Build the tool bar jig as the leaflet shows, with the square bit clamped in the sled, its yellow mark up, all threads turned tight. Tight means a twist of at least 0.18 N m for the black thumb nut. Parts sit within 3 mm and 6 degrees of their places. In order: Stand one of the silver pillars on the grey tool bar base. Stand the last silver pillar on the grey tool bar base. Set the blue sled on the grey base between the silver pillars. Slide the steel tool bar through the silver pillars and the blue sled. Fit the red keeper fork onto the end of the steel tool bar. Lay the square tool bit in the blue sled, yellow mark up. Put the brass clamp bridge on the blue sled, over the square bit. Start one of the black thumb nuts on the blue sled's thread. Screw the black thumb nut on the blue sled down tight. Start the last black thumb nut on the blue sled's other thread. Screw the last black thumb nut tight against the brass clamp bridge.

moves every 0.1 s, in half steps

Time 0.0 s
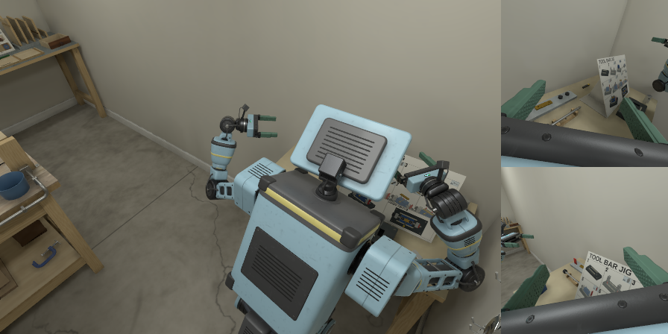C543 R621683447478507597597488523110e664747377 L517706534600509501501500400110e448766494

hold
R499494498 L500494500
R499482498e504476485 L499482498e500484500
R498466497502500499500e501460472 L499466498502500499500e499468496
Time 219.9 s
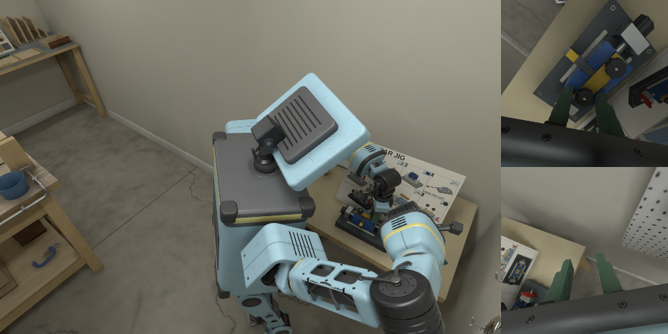C543 R625704366563577496494501400034e559634303 L613758443500600500503500600033e568690505

L500500500500392500500e500498500
L500500500500392500500
L500500500500394500500
L500502500500394500500
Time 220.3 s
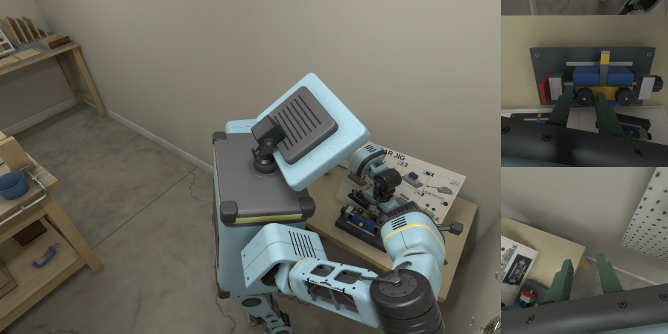C543 R625704366563577497494501400034e559634303 L613758443500600500429500570033e568691505

L500500500500392500500
L500500500498392499500
L500500500498394499500
L500500500500394500500e500498500
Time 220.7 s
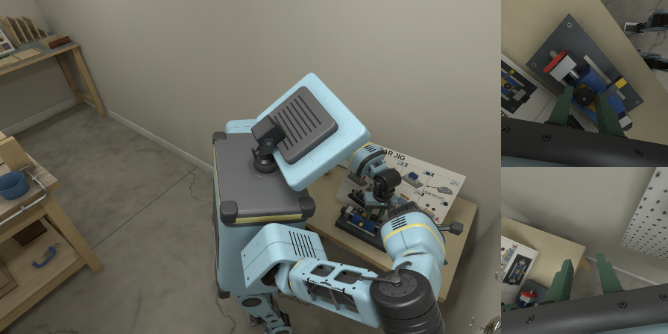C543 R625704366563577496494501400034e559634303 L613758443500600499400500496033e568692505

L500500500500392500500
L501500498500392500500
L500500500500394500500
L500500500500394500500
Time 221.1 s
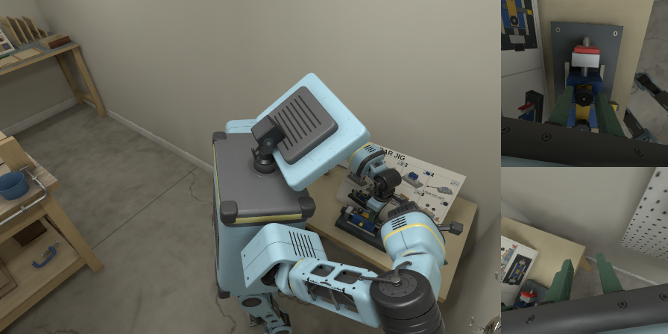C543 R625704366563577496494501400034e559634303 L613758443500600500434500425033e568692505

L500500500500392500500
L500502500500392500500
L500500500500394500500e501498498
L500500500499394502500
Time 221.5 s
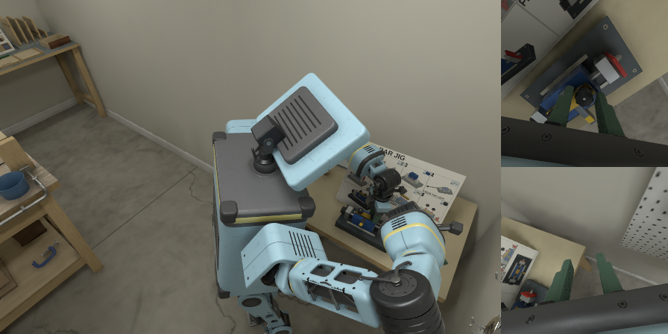C543 R625704366563577496494501400034e559634303 L613758443500600500510500401033e568693505

L500498500500392500500
L498502499500392500500
L500500500500394500500
L500500500500394500500
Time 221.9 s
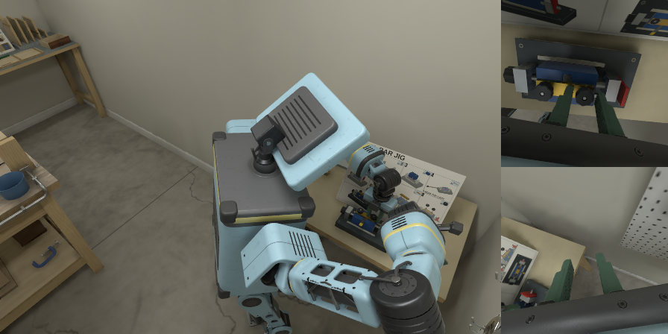C543 R625704366563577496494501400034e559634303 L613758443500600500579500439033e568694505

L500500500500392500500
L500500500499392502500
L500500500499400502480e501500498
L500500500500436500500
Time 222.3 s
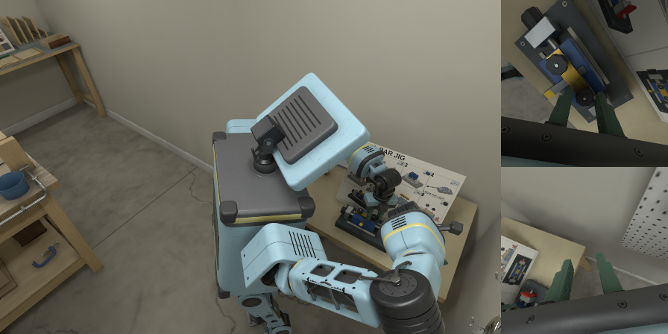C543 R625704366563577496494501400034e559634303 L613758443500600500599500515026e568695505

L500500500500480500500
L500500500500536500500
L500500500500584500500
L500500500500604500500
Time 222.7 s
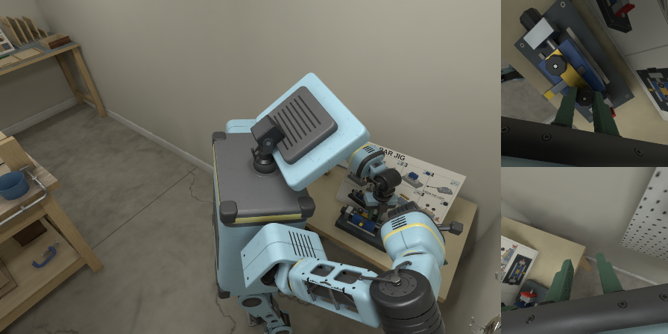C543 R625704366563577497494501400034e559634303 L613758443500600500600500494024e568695505

L500500500500606500500
L500500500500604500500
L500500500500604500500
L500500500500606500500
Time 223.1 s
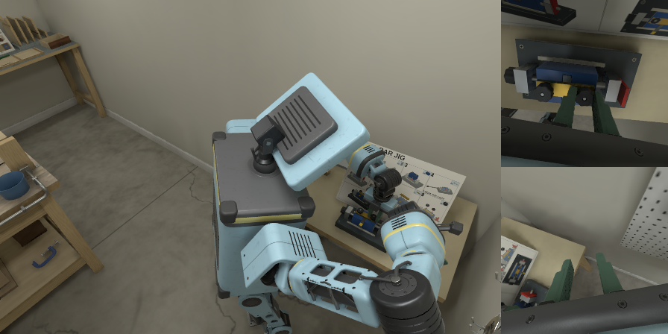C543 R625704366563577496494501400034e559634303 L613758443499600500565500424024e568694505

L500500500500606500500
L500500500500606500500
L500500500500606500500
L500500500500604500500
